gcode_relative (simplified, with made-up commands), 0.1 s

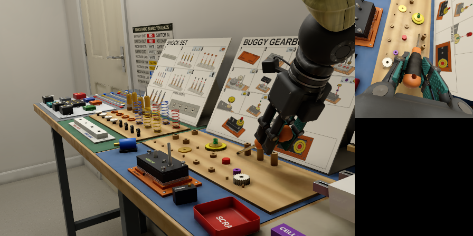R 833 -258 79, 26 50 -83, 89 -46 0, 31. Camera 213 -557 291, 73 64 -24, 65 -76 -6

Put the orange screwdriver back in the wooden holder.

G91 G1 X-1.6 Y-2.5 Z-6.9 A-3.8 B2.4 C-0.2 S27.5
